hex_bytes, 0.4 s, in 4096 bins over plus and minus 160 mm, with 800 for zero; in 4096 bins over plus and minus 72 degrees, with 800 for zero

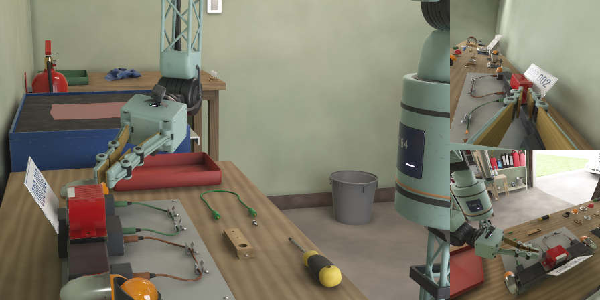R -211 320 1157, -33 28 -90, -94 -15 29, 13. Camera 434, 0 23 97, 100 0 0

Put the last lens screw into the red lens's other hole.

7AC63E73696E796592E96
